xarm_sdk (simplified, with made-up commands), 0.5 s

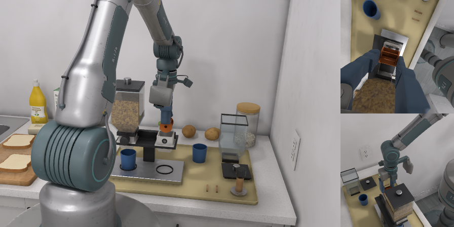R 452 -320 227, 0 -1 -100, -91 41 0, 43. Camera -601 24 670, 89 -30 -35, -31 -95 3
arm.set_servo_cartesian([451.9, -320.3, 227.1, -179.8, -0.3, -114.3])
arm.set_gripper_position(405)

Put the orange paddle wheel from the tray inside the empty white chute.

arm.set_servo_cartesian([453.0, -318.0, 220.1, -180.2, 0.1, -114.1])
arm.set_gripper_position(331)
